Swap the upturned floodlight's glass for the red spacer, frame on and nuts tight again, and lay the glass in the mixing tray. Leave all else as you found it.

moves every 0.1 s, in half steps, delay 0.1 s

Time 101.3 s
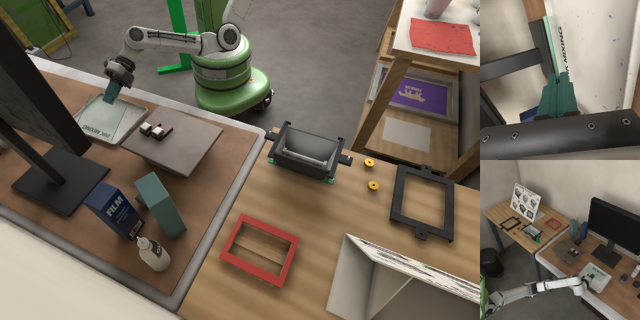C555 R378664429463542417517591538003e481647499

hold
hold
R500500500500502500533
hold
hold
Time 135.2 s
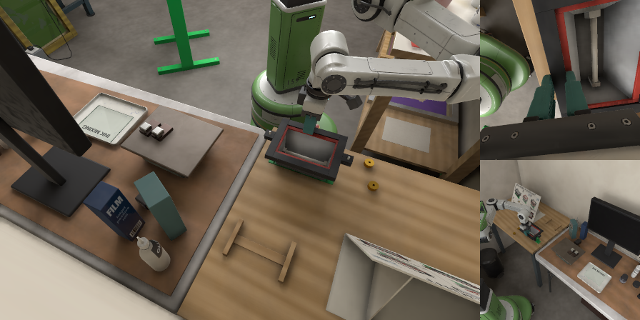C555 R544646379500600500459500409020e626590365

hold
hold
hold
hold
R500452500
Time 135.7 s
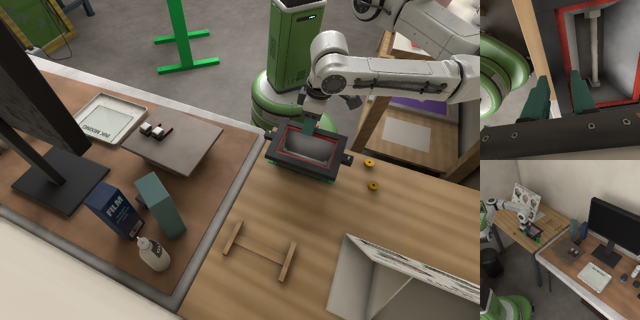C555 R544646379500600500459500409032e626590365

R507410498500496500510
R532418491500468500500e536446518
R562454482500436500500e567462534
R587480477500412500500e594480548
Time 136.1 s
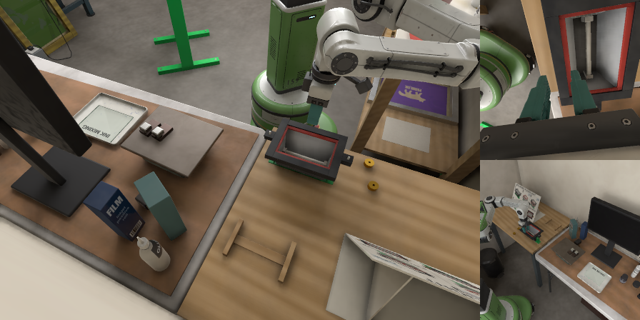C555 R547633378500600500467500406034e629583367

R600494475500400500500e602488562
R605498472500394500500e604492570
R603502472502394501500e594492576
R594508473502394501500
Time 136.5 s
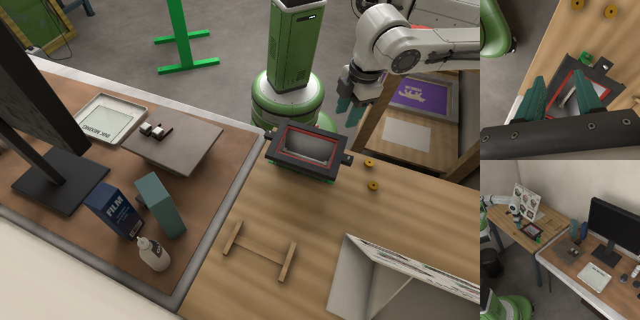C555 R567631373500600499536499407042e649579379

R587518477501398498500
R571536480501418498500
R555554484500444500500e537524541
R537574491500470500500e527536527
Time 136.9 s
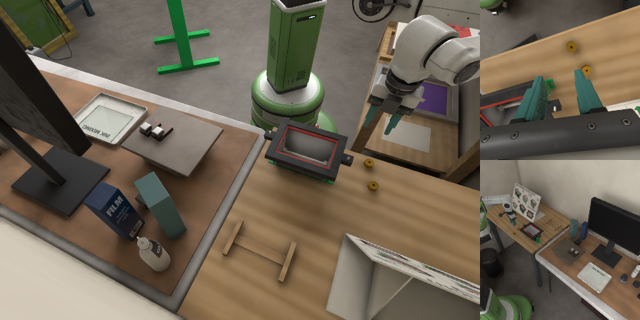C555 R585635368500600500588500453042e664580393

R523592495e513550512
R509606499e504562501
R502604501
R498566499
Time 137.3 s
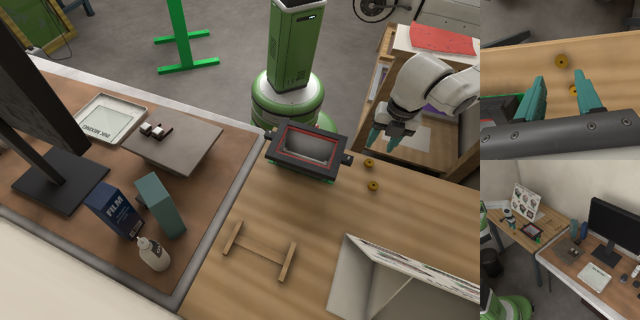C555 R591654366500600500594500465042e668591397

R498522499
hold
hold
R504520499
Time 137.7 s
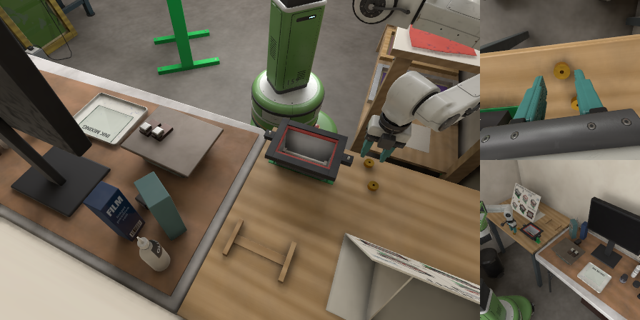C555 R591663366500600500594500465042e667596396

R506542500
R504550499
R501542498
R500526500e498508499
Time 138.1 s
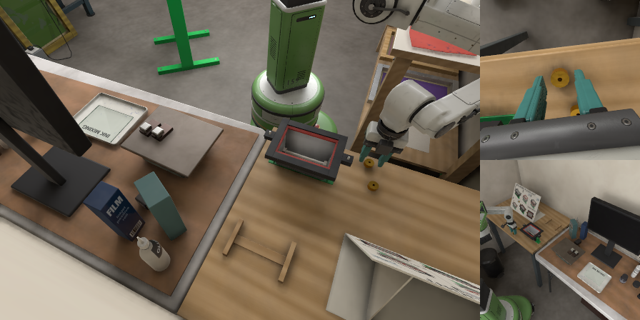C555 R592670366500600500594500465042e667601397

hold
hold
R500500500500500500460
R500498500500500500460
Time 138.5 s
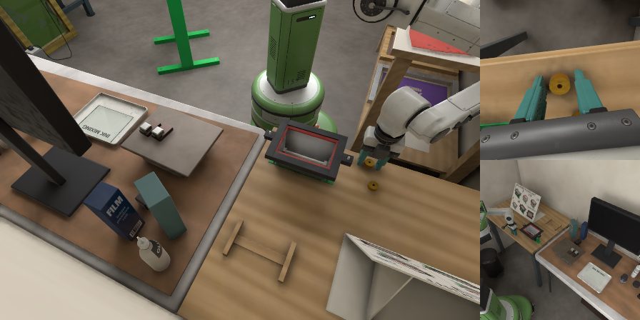C555 R592673366500600500594500465042e667602397

R500498500500500500460
hold
hold
R500500500500500500463
hold
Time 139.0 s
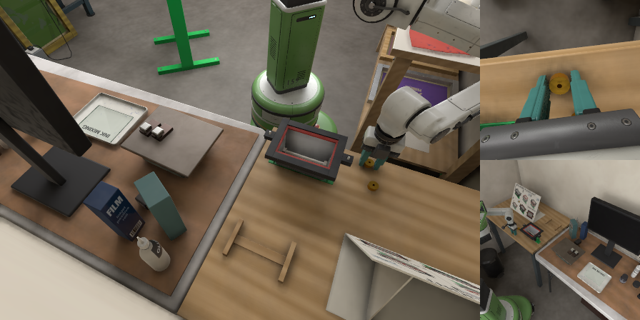C555 R592673366500600500594500465028e667602397

hold
hold
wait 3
R500452500
R499406502
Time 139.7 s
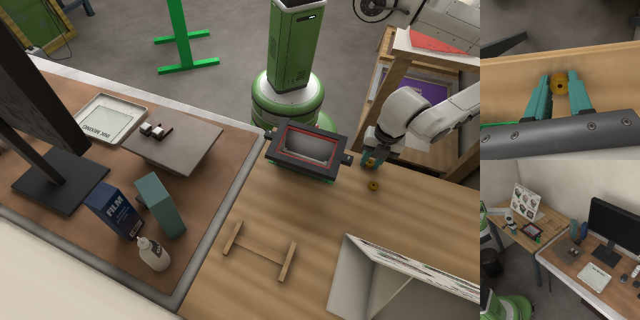C555 R592672366500600500594500465026e667602397

R493388502e502432494
R485398502
R469410505500494500500
R456424507500484500500
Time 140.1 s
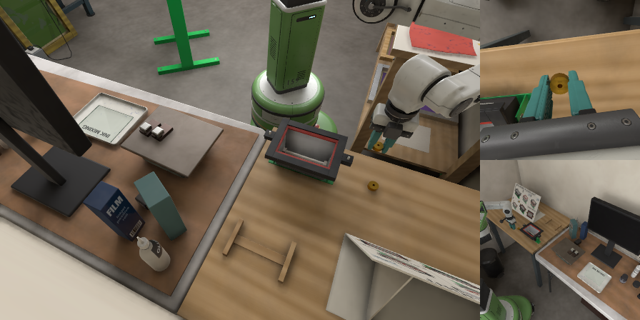C555 R590650366500600500594500465026e667590396

R439440506500462500500e454458452
R426454508500442500500e442458444
R408470511500430500500e426460435
R397482514500428500500
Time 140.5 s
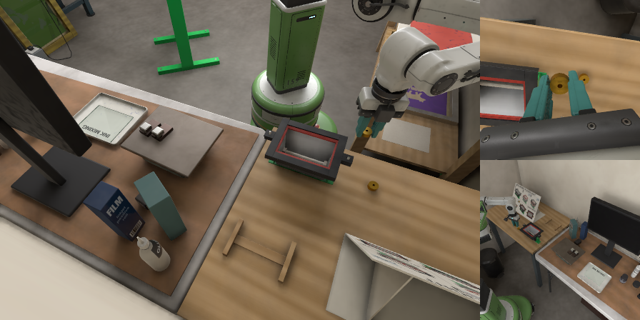C555 R576638368500600500600500496026e658580387

R389488511499428502500
R385492512499426502500
R384494514499426502500e388476444
R384492514499426502500e387474454
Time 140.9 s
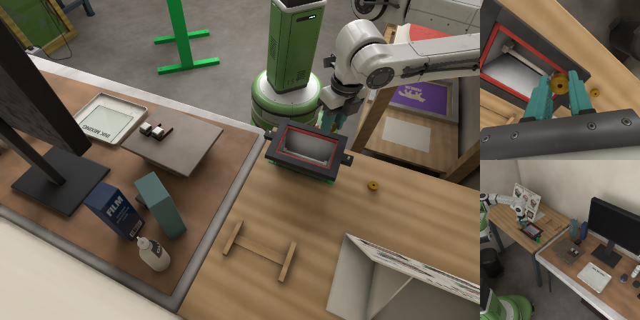C555 R552636371500600500588500547026e638575372

R385492512499426502500e384476463
R385492512500428500500e386480470
R384492514499428502500e383482480
R393492513499432502500e395486488
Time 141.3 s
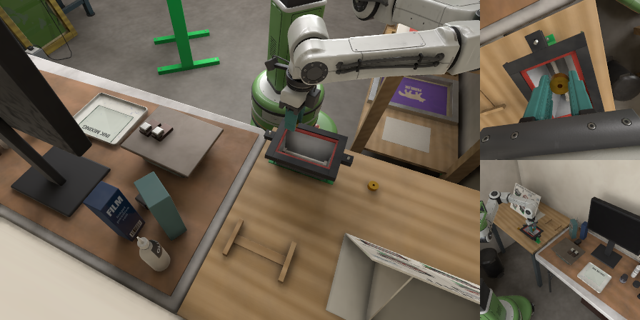C555 R528635373501600500552500585026e612570364

R432494508499456502500e432492495
R476498503
hold
hold
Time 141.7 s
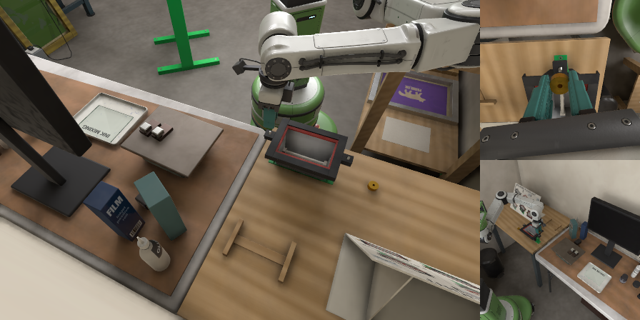C555 R516634375500600500528500596026e597568362

R502520501500500500500
R502542501500498500500
R500540500
R500526500
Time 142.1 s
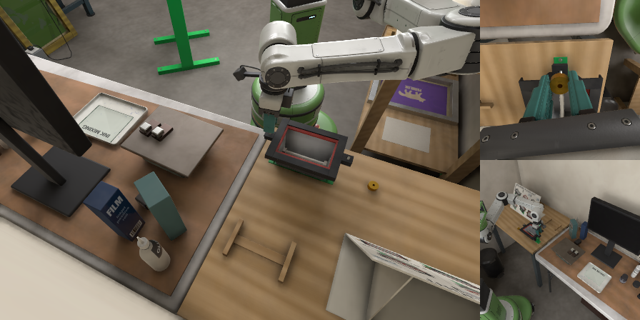C555 R516640375500600500527500596026e597571362

R500518500
R502518501
hold
R500504500
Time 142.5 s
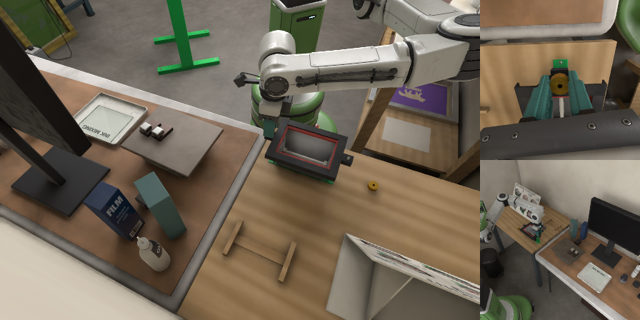C555 R516644375500600500527500596025e597574361

hold
hold
R500500500501544498500e498502499
R500500500501586498500
R500500500500604500500e501512498
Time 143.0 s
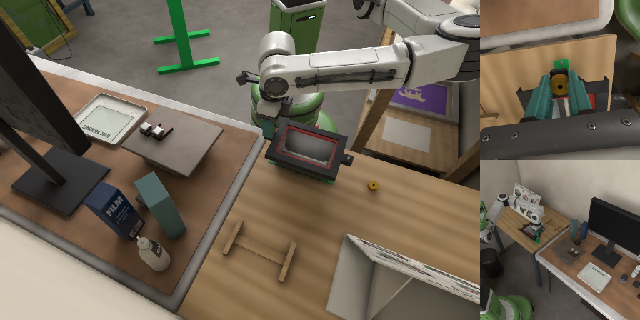C555 R516644375500600500547500588025e597574361

R500500500500606500500
R501500498500608500500
R501500498500608500500e503510499
R501500498500608500500
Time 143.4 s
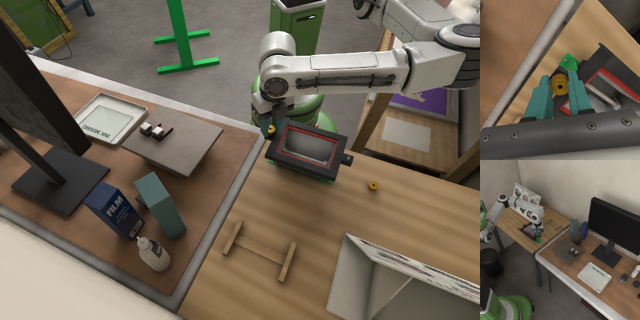C555 R516644375500600500595500530025e597578360

R499500497500608500500
R499500497498606499500e496510499
R499500497498606499500
R498500499498608499500e498504499
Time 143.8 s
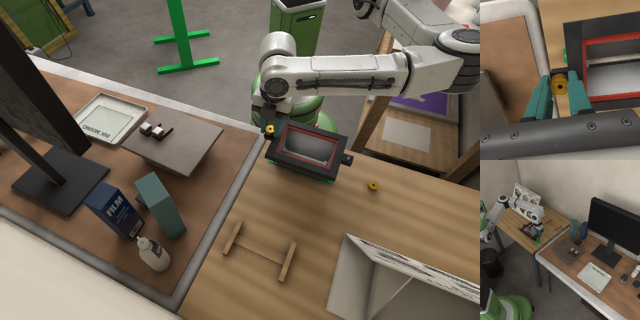C555 R517644375500600500589500455025e598580360

R498500499498608499500
R498500499500608500500
R498500499500608500500e498506499
R496500499498608499500
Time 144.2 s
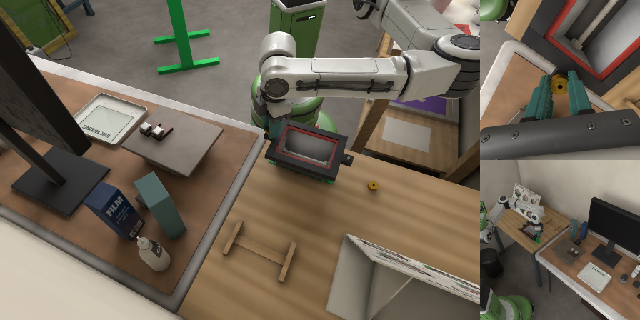C555 R517644375500600500531500405025e598582360

R496500499498606499500
R496500501500606500500e496510499
R497500501500608500500
R497500501499608502500e500504500
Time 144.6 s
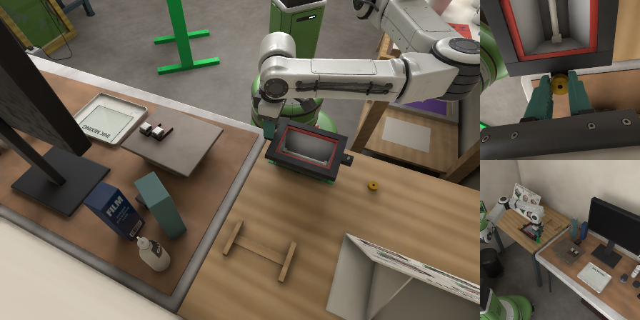C555 R517644375500600500455500410025e598584360

R497500501500608500500
R497500501500608500500e498504499
R497500503499608502500
R497500503500608500500
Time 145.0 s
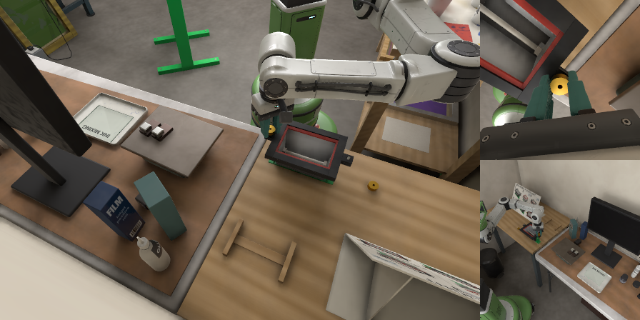C555 R517644374500600500405500468025e597585360

R497500503500608500500e498506499
R499500504502608501500
R499500502502608501500e502500501
R499500502500608500500
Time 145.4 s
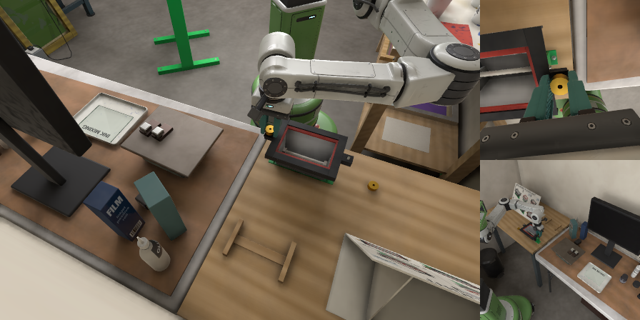C555 R516644374500600500410500545025e597587360

R499500502500606500510
R499500502500606500509e500504500
R499500502501600498500
R499500502501564498500
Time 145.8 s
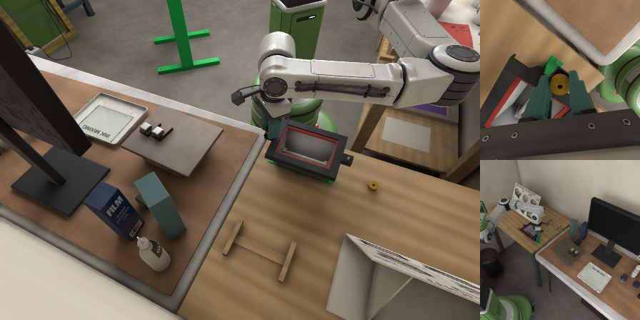C555 R516644375500600499467501594032e597587360

R500498500500526500500
hold
hold
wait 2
R500500500502452501500
